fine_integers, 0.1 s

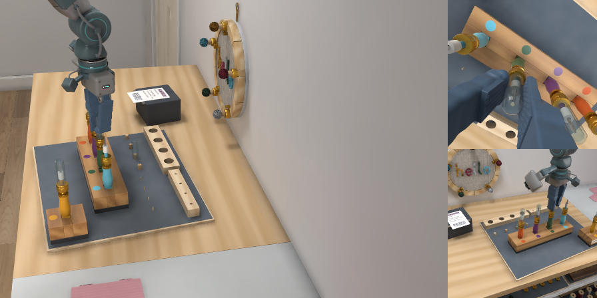R 473 215 175, 0 0 -100, -52 85 0, 16. Base. Camera 625 -1000 822, 11 86 -51, 99 -10 4
47250,21519,17520,8506,-30236,48,1633,0,0,0

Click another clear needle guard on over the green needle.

47279,21498,16980,8514,-30249,-11,43,13,5,0
